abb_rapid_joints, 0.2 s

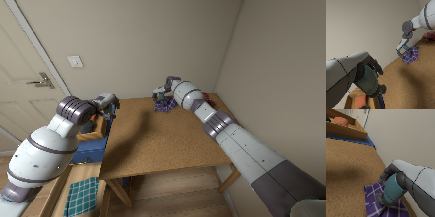R joints 76 12 -44 44 59 -56 -28, 962 -71 877, 2 1 -100, 75 66 2, 36, tips 21 30 153, 30 86 154, 6 86 155. L joints 39 37 -20 125 24 -74 27, 690 194 1051, 34 -6 -94, -92 19 -34, 36, tips 21 -30 153, 30 -86 154, 6 -87 155. Torso joints 524. Base. Head -7 41. Camera 166 -10 1506, 75 -9 -66, -12 -99 0
T_ROB_R: MoveAbsJ [75.9,11.8,-44.1,43.5,58.8,-56.0,-27.5], vmax, fine, tool0;
T_ROB_R: g_MoveTo 36.1;
T_ROB_R: Set_thumb [21.3,29.8,153.2];
T_ROB_R: Set_index [30.0,86.2,154.5];
T_ROB_R: Set_middle [5.7,86.4,154.8];
T_ROB_L: MoveAbsJ [39.3,37.0,-20.2,125.0,24.4,-74.1,27.1], vmax, fine, tool0;
T_ROB_L: g_MoveTo 36.3;
T_ROB_L: Set_thumb [21.2,-29.9,152.9];
T_ROB_L: Set_index [30.1,-86.5,154.2];
T_ROB_L: Set_middle [5.9,-86.7,154.6];
Set_torso [523.8];
Set_base [0.0,0.0,0.0];
Set_head [-6.9,41.3];

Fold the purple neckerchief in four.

T_ROB_R: MoveAbsJ [76.1,11.1,-44.0,41.7,59.0,-55.3,-28.7], vmax, fine, tool0;
T_ROB_R: g_MoveTo 36.3;
T_ROB_R: Set_thumb [21.5,30.4,153.2];
T_ROB_R: Set_index [29.9,85.9,154.4];
T_ROB_L: g_MoveTo 36.2;
T_ROB_L: Set_thumb [21.4,-29.9,153.0];
T_ROB_L: Set_index [30.0,-86.5,154.2];
T_ROB_L: Set_middle [5.9,-85.9,154.6];
Set_base [-0.1,0.1,0.0];
